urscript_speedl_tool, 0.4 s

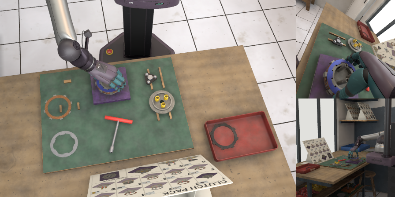R -105 1062 577, 4 100 3, 98 -4 -21, 96, tips 15 -13 123, 21 100 126, 4 100 125, -12 101 121, -28 96 107. Base. Camera 1949, 4 90 42, 100 -4 0

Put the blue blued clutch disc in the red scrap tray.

speedl(in_tool([0.000, 0.002, -0.005, 0.00, 0.00, 0.00]), a=5)
rq_move(33)
set_thumb([0.000, 0.000, 0.000])
set_index([0.000, 0.000, 0.000])
set_middle([0.000, 0.000, 0.000])
set_ring([0.000, 0.000, 0.000])
set_little([0.000, 0.000, 0.000])
set_base([0.000, 0.000, 0.000])
